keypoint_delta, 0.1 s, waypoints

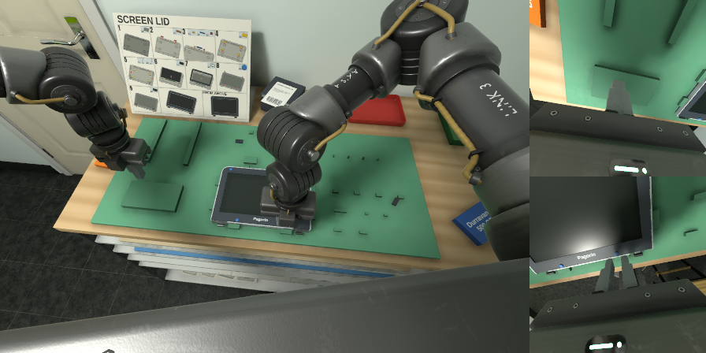R 49 567 230, 0 100 0, 99 0 -11, 14. L -329 546 355, 0 100 0, 99 0 -11, 0. Base. Head -7 58. Camera 630, 0 85 53, 100 0 0

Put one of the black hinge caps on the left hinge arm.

R500500499501500502501500502 L501500500 B500500462 E501500
